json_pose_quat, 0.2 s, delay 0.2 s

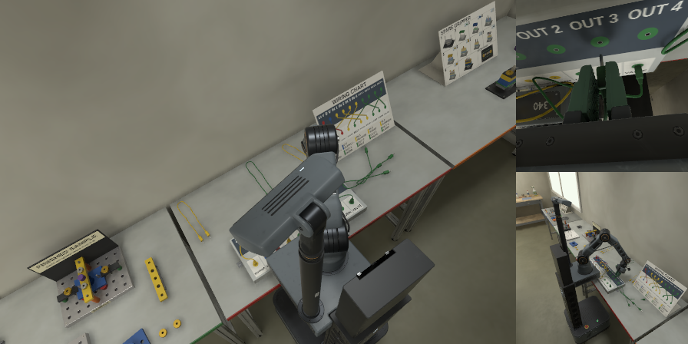R 322 -211 98, -53 1 -85, -2 -100 0, 12. Base. Camera -250 318 1287, 55 -22 -81, -53 -84 -13
{"arm": {"position": [0.322, -0.211, 0.098], "rotation": [0.005, -0.962, 0.009, 0.274], "gripper": 0.012}, "base": [0.000, 0.000, 0.000]}

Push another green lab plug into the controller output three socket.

{"arm": {"position": [0.321, -0.210, 0.092], "rotation": [0.005, -0.962, 0.008, 0.274], "gripper": 0.000}}
